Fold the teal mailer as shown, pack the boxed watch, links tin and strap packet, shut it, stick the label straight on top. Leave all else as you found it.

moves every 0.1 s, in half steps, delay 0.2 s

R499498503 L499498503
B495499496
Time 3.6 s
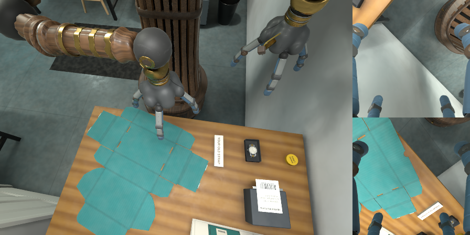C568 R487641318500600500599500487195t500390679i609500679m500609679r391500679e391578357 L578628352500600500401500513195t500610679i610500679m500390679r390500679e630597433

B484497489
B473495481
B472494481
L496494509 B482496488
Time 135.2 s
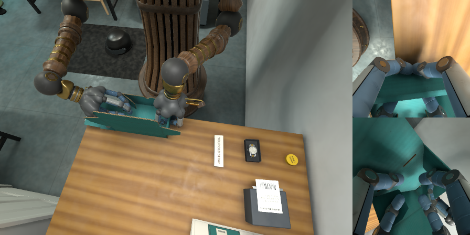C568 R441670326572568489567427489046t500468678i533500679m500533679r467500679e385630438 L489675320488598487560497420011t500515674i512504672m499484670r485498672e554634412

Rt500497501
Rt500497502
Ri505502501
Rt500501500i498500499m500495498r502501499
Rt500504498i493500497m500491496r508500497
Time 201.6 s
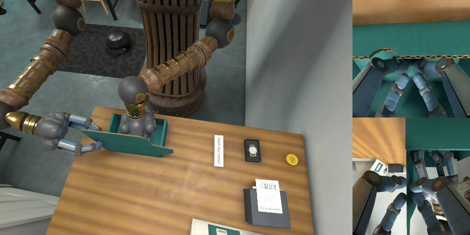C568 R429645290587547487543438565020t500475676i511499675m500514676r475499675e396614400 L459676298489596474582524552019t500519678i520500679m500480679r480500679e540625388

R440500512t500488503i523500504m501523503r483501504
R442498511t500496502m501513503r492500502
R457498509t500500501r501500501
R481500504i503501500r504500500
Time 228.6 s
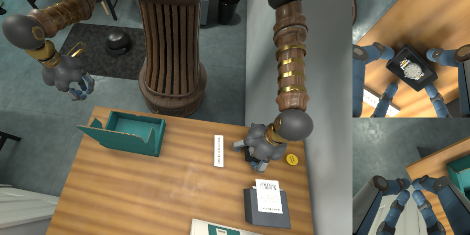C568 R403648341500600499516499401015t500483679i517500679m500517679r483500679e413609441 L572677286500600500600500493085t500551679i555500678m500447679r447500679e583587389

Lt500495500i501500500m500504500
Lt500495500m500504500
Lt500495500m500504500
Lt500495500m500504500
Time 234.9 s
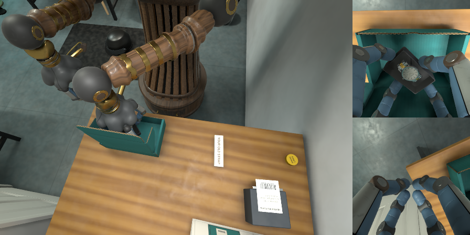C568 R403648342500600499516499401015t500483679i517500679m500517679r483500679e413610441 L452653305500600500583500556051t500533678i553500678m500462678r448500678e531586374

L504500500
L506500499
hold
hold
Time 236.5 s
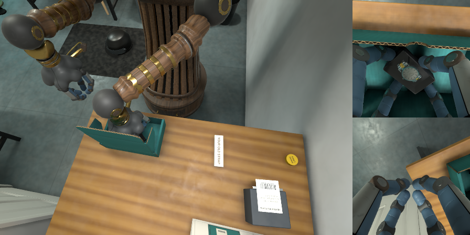C568 R403648341500600499516499401015t500483679i517500679m500517679r483500679e413609441 L452676304500600500579500562051t500533678i553500678m500462678r448500678e527587376

hold
Lt500503499i504500500m500498500r496500500
Li503500500r497500500
Lt500503499i503500500r497500500
Lt500504500i504500500m500498500r496500500
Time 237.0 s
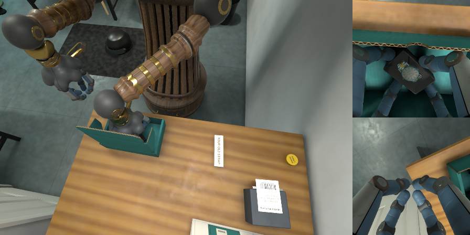C568 R403648341500600499516499401015t500483679i517500679m500517679r483500679e413609441 L452676304500600500579500562054t500534678i554500678m500461678r446500678e526587376

Lt500505501i504500500m500497500r496500500
Li504500500m500496500r496500500
Lt500504501
Lt500505501
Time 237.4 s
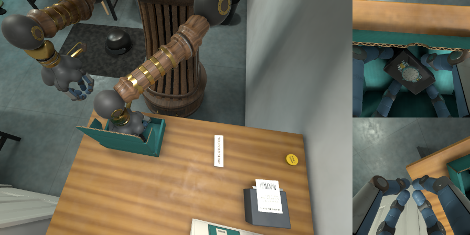C568 R403648341500600499516499401015t500483679i517500679m500517679r483500679e413609441 L452677304500600500579500561061t500539678i558500678m500458678r442500678e526587376

Lt500505501
Lt500504502m500499501
Lt500501501
Lt500498500m499499501
Lt500495499
Lt500497499
hold
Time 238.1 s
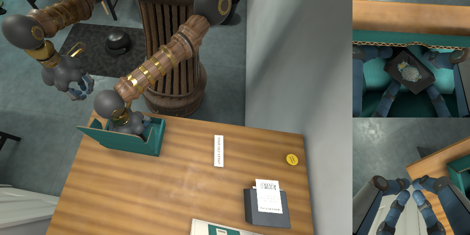C568 R403648341500600499516499401015t500483679i517500679m500517679r483500679e413609441 L452677304500600500579500561068t500543680i560500678m500455679r441500678e526587376

L500496504
Lm500500499
Lt500501500i500500501
hold
Lt500502500
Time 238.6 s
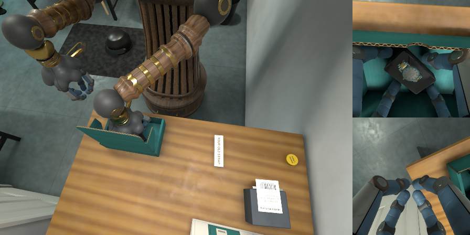C568 R403648341500600499516499401015t500483679i517500679m500517679r483500679e413609441 L452676304500600500579500561066t500541679i560500678m500456678r441500678e527588376

L502488503t500502500
L503470505
L502452508r500500501
L503436512t500499500m501500501
L508422521
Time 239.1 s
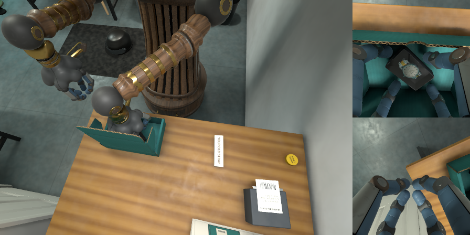C568 R403648341500600499516499401015t500483679i517500679m500517679r483500679e413609441 L452672305500600500579500561068t500543679i560500679m500456678r440500678e528588376

L515416530e527504503
L528430548502504499500
L546458571502508499500
L563482572502514499500
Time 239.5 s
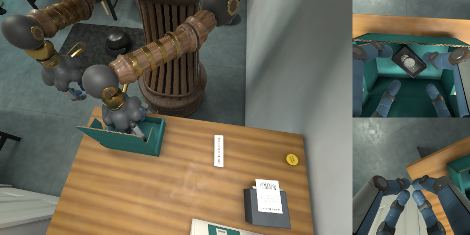C568 R403648341500600499516499401015t500483679i517500679m500517679r483500679e413609441 L454655310500600499579501561068t500542679i560500679m500455679r440500679e533590378

L576492555502524499500
L582496529502532499500
L579500505503536498500
L578502492502536496500e543500507
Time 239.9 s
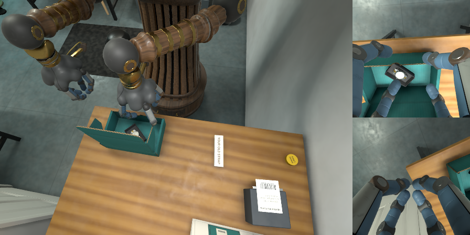C568 R403648342500600499516499401015t500483679i517500679m500517679r483500679e413609441 L468651323499600499587501549067t500542679i560500679m500455679r440500679e543599392

L576502488501536497500
L576500488502536499500
L576498491502536499500
L576498491499536498500
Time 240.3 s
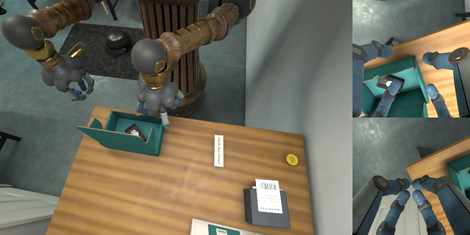C568 R403648341500600499516499401015t500483679i517500679m500517679r483500679e413609441 L485651321500600500597500524067t500542679i560500679m500455679r440500679e553601397

L575500489499536498500
L572500484502536499500e547488493
L569498479502536499500e549482485
L567498473500536500500
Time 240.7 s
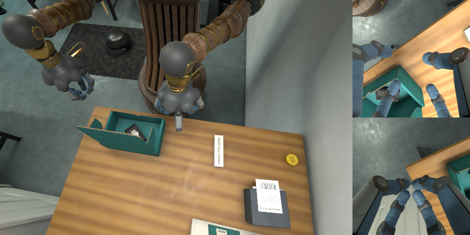C568 R403648342500600499516499401015t500483679i517500679m500517679r483500679e413609441 L502651318500600500600500496067t500542679i560500679m500455679r440500679e561601401

L563498468500536500500
L559498461500536500500
L555498454499536498500
L553498451499536498500
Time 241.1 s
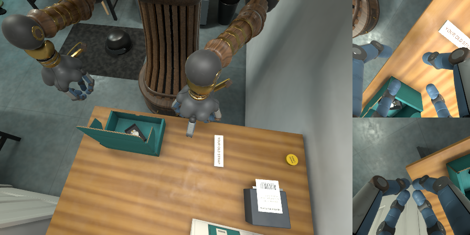C568 R403648341500600499516499401015t500483679i517500679m500517679r483500679e413609441 L516651311500600500595500468067t500542679i560500679m500455679r440500679e572597399

L551498448500536500500
L550496446500536500500
L547496445498536501500
L545496446498534501500
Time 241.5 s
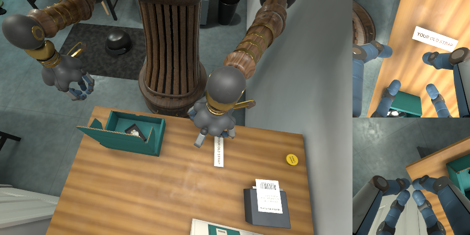C568 R403648341500600499516499401015t500483679i517500679m500517679r483500679e413609441 L528652300500600501582500443067t500542679i560500679m500455679r440500679e580590391

L544496449498532501500
L533496465497524499500
L514496485
hold
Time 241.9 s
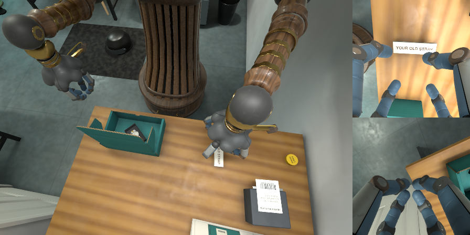C568 R403648341500600499516499401015t500483679i517500679m500517679r483500679e413609441 L538652288500600500565501424067t500542679i560500679m500455679r440500679e585581382

L498498504500500500500
hold
hold
hold
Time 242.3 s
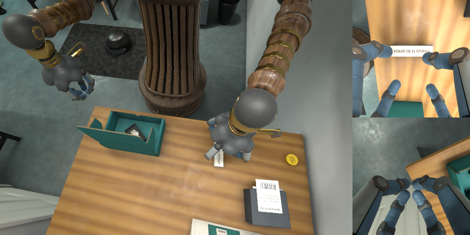C568 R403648341500600499516499401015t500483679i517500679m500517679r483500679e413609441 L539652287500600500563500422067t500542679i560500679m500455679r440500679e585580381

hold
L495498503
hold
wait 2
L499524503t500507500i489500500m500496500r511500500
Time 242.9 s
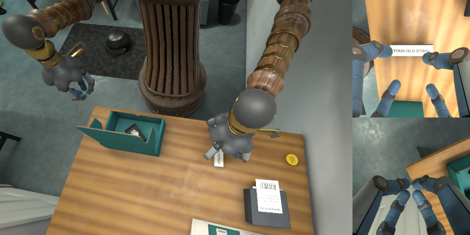C568 R403648341500600499516499401015t500483679i517500679m500517679r483500679e413609441 L538652287500600500563500422067t500542679i560500679m500455679r440500679e585580380

L500552504
L499566505500502500500
L499566503
L500562504497502499500r501500500e485506497
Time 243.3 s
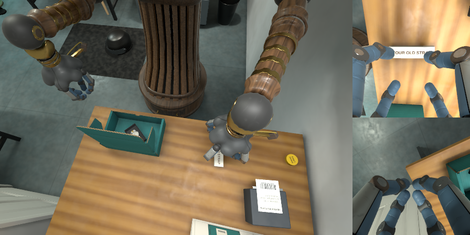C568 R403648341500600499516499401015t500483679i517500679m500517679r483500679e413609441 L538657287500600501563501422075t500547679i553500679m500453679r448500679e584581381

L499558505
L498548504
L498538504
L501520502
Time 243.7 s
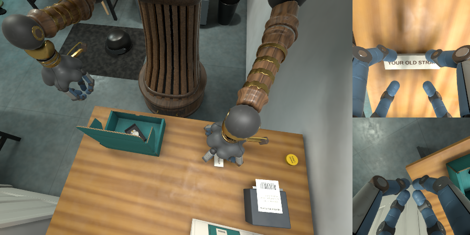C568 R403648341500600499516499401015t500483679i517500679m500517679r483500679e413609441 L539672287500600500562500421078t500549679i549500679m500452679r451500679e580583381

hold
L499496503
hold
hold
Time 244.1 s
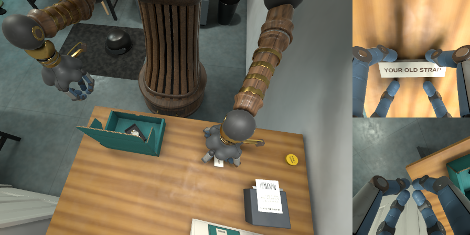C568 R403648341500600499516499401015t500483679i517500679m500517679r483500679e413609441 L539678287500600500562500421078t500549679i549500679m500452679r451500679e579584382

hold
Lt500495500i495500500m500506500r505500500
hold
Lt500495500i495500500m500506500r505500500
Lt500495500i495500500m500506500r505500500
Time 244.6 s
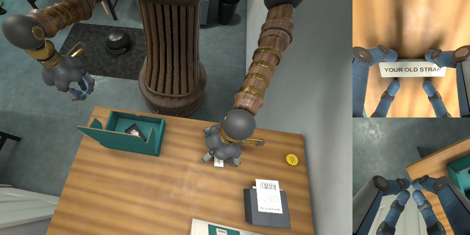C568 R403648341500600499516499401015t500483679i517500679m500517679r483500679e413609441 L539677287500600500562500421073t500547679i547500679m500454679r453500679e579584382

Lt500495500i495500500m500506500r505500500
Lt500495500i495500500m500506500r505500500
Lt500495500i495500500m500506500r505500500
Lt500495500i495500500m500506500r505500500
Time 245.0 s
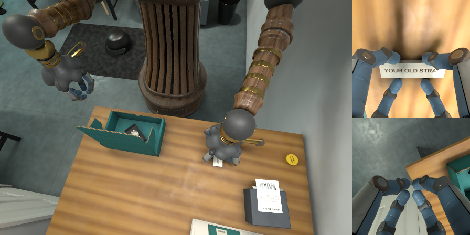C568 R403648341500600499516499401015t500483679i517500679m500517679r483500679e413609441 L539677287500600500562500421060t500541679i541500679m500461679r459500679e579584382

Lt500495500i495500500m500501500r505500500
Lt500500499i500500499r506500500
Lt500497498i495500498m500507497r504500498
Lt500494497i491499496m500513495r508501496
Lt500491497i487499495m500515494r511501494
